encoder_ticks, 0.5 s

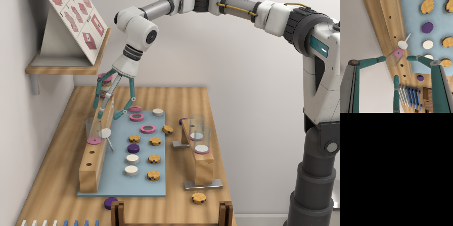R joints 103 46 -104 90 -99 62 98, 681 -174 195, 45 8 -89, -59 77 -23, 71, tips 0 -42 199, 36 21 199, -36 21 199. Torso joints 413. Base. Camera 685 1235 868, -14 -89 -43, -99 15 1
3215,2570,865,3077,926,2753,3159,71,0,-42,199,36,21,199,-36,21,199,413,0,0,2048

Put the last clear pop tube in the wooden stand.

3202,2561,863,3052,914,2742,3165,71,0,-41,199,37,21,199,-36,21,199,413,0,0,2048
